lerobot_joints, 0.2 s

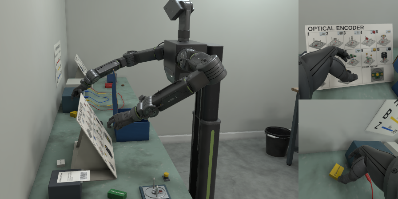R joints 71 48 -90 75 41 -54 99, 653 -340 108, 20 19 -96, 69 -72 0, 43, tips 13 2 104, 13 77 105, 5 37 63, -9 34 56, -18 32 50. L joints 8 95 -44 116 108 3 21, 451 332 170, 22 -63 -74, -97 -21 -12, 50, tips 13 -8 105, 20 -70 105, 5 -71 105, -8 -34 56, -18 -33 50. Torso joints 782. Base. Camera 567 1651 655, -19 -95 -26, -98 19 2
{"right_j1.pos": 70.6, "right_j2.pos": 48.2, "right_j3.pos": -90.2, "right_j4.pos": 75.5, "right_j5.pos": 40.6, "right_j6.pos": -54.5, "right_j7.pos": 99.1, "right_grip.pos": 53, "right_thumb_x.pos": 13.1, "right_thumb_y.pos": 1.7, "right_thumb_z.pos": 104.4, "right_index_x.pos": 13.0, "right_index_y.pos": 76.8, "right_index_z.pos": 105.0, "right_middle_x.pos": 5.0, "right_middle_y.pos": 36.9, "right_middle_z.pos": 62.7, "right_ring_x.pos": -8.7, "right_ring_y.pos": 34.2, "right_ring_z.pos": 56.0, "right_little_x.pos": -18.1, "right_little_y.pos": 32.4, "right_little_z.pos": 50.2, "left_j1.pos": 8.0, "left_j2.pos": 95.0, "left_j3.pos": -43.7, "left_j4.pos": 116.3, "left_j5.pos": 107.5, "left_j6.pos": 2.8, "left_j7.pos": 21.4, "left_grip.pos": 62, "left_thumb_x.pos": 13.1, "left_thumb_y.pos": -8.1, "left_thumb_z.pos": 104.8, "left_index_x.pos": 19.6, "left_index_y.pos": -70.3, "left_index_z.pos": 105.1, "left_middle_x.pos": 4.9, "left_middle_y.pos": -70.9, "left_middle_z.pos": 105.3, "left_ring_x.pos": -8.4, "left_ring_y.pos": -33.7, "left_ring_z.pos": 55.7, "left_little_x.pos": -18.3, "left_little_y.pos": -32.8, "left_little_z.pos": 49.8, "t1.pos": 781.7, "forward.pos": 0.0, "left.pos": 0.0, "turn_left.pos": 0.0}

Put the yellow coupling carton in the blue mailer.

{"right_j1.pos": 67.8, "right_j2.pos": 45.2, "right_j3.pos": -90.3, "right_j4.pos": 70.0, "right_j5.pos": 39.1, "right_j6.pos": -51.3, "right_j7.pos": 100.0, "right_grip.pos": 54, "right_thumb_x.pos": 13.0, "right_thumb_y.pos": 1.6, "right_thumb_z.pos": 104.4, "right_index_x.pos": 13.0, "right_index_y.pos": 76.9, "right_index_z.pos": 105.0, "right_middle_x.pos": 5.0, "right_middle_y.pos": 36.9, "right_middle_z.pos": 62.6, "right_ring_x.pos": -8.7, "right_ring_y.pos": 34.2, "right_ring_z.pos": 55.8, "right_little_x.pos": -17.5, "right_little_y.pos": 32.3, "right_little_z.pos": 50.1, "left_j1.pos": 8.0, "left_j2.pos": 95.0, "left_j3.pos": -43.6, "left_j4.pos": 116.3, "left_j5.pos": 107.6, "left_j6.pos": 2.8, "left_j7.pos": 21.3, "left_grip.pos": 62, "left_thumb_x.pos": 13.1, "left_thumb_y.pos": -8.2, "left_thumb_z.pos": 104.8, "left_index_x.pos": 19.7, "left_index_y.pos": -70.2, "left_index_z.pos": 105.1, "left_middle_x.pos": 4.9, "left_middle_y.pos": -70.8, "left_middle_z.pos": 105.3, "left_ring_x.pos": -8.4, "left_ring_y.pos": -33.6, "left_ring_z.pos": 55.7, "left_little_x.pos": -17.9, "left_little_y.pos": -32.6, "left_little_z.pos": 49.1, "t1.pos": 781.6, "forward.pos": 0.0, "left.pos": 0.0, "turn_left.pos": 0.0}
